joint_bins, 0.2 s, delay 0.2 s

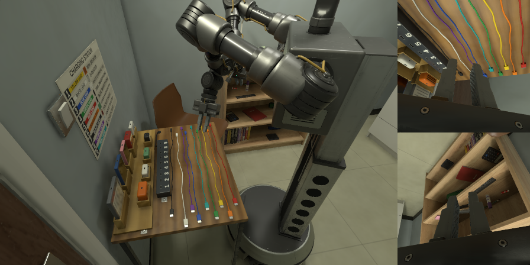R joints 112 24 -140 140 -76 -2 -66, 340 -374 174, -8 -50 -86, 99 -16 0, 15. L joints 114 -15 -129 113 -69 16 -72, 412 118 174, 8 49 -87, -99 15 0, 20. Torso joints 783. Base. Camera 169 777 728, 28 -72 -63, -94 -34 -4

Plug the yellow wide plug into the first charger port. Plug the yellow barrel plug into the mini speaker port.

128 128 128 128 128 128 128 35 128 128 128 128 128 128 128 46 128 128 128 153
